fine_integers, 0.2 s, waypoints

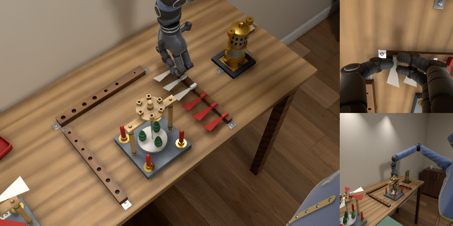R 757 -189 883, -10 -1 -100, -98 17 10, 5, tips 0 -17 158, 15 9 160, -15 10 160. Base. Camera 192 506 1972, 35 -42 -84, -76 -64 0
75690,-18901,88307,19695,-23445,-905,457,0,-1747,15835,1517,918,15976,-1517,1001,16013,0,0,0

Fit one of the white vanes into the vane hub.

75702,-18909,88264,19693,-23442,-1033,0,0,-1351,15685,1517,721,15847,-1517,660,15811,-5,-7,-5
